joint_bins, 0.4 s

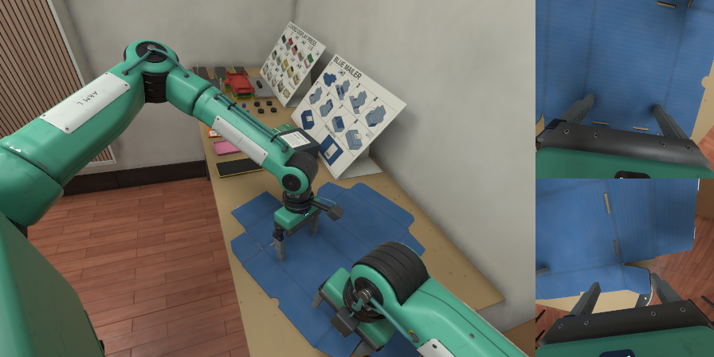R joints 91 43 -93 124 -90 85 -98, 454 -134 58, 0 5 -100, -1 -100 -5, 92. L joints 103 28 -115 103 103 -58 -23, 556 50 16, -1 -21 -98, -100 2 0, 109. Torso joints 532. Base. Camera 211 -136 573, 54 49 -68, 73 -68 8

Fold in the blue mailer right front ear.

130 98 132 117 131 131 147 209 128 128 128 128 128 128 128 255 128 128 128 128
